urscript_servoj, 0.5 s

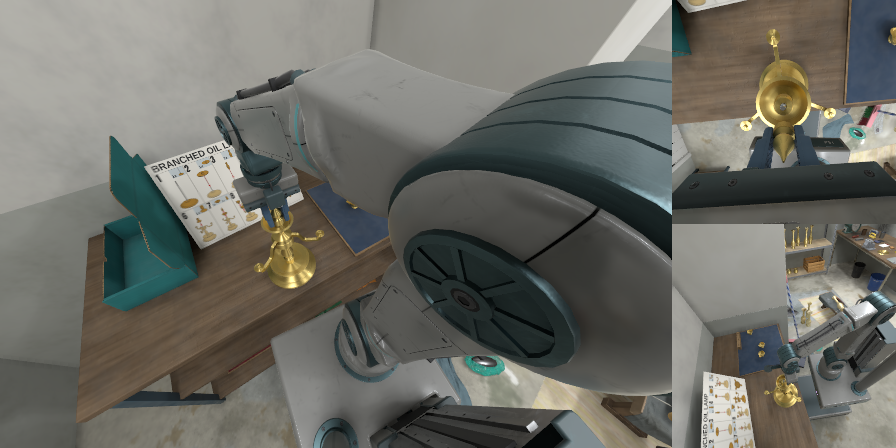R joints 4 -13 20 124 5 68 -172, 342 102 286, 1 0 -100, 11 -99 0, 26. Torso joints 494. Base. Head -25 52. Camera -8 119 679, 56 -26 -79, -42 -91 0
servoj([0.0654, -0.2235, 0.3469, 2.1584, 0.0837, 1.1874, -3.0062])
rq_move(196)
set_torso([0.494])
set_base([0.000, 0.000, 0.0000])
set_head([-0.4344, 0.9070])

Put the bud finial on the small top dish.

servoj([0.0668, -0.1480, 0.3528, 2.1031, 0.0572, 1.1702, -2.9886])
rq_move(255)
set_base([0.000, 0.000, 0.0002])
